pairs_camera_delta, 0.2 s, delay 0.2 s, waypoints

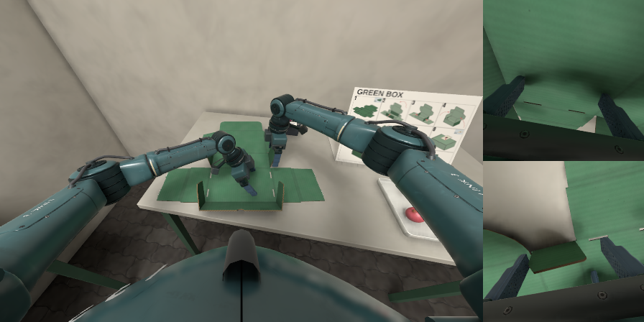R 130 -28 658, 0 70 71, 1 71 -70, 101. L 43 74 617, 48 63 62, 1 -71 71, 106. Base. Head 0 45. Camera 505, 0 -71 -71

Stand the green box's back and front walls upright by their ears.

R: position x=+0 y=+7 z=-50 rotation rx=-0.7 ry=+0.2 rz=+0.4 grip=+7 | L: position x=+1 y=+12 z=+9 rotation rx=-0.2 ry=-0.3 rz=+0.3 grip=+1 | base forward=+0 left=+0 turn_left=+0.0 | head pan=+0.2 tilt=+0.0
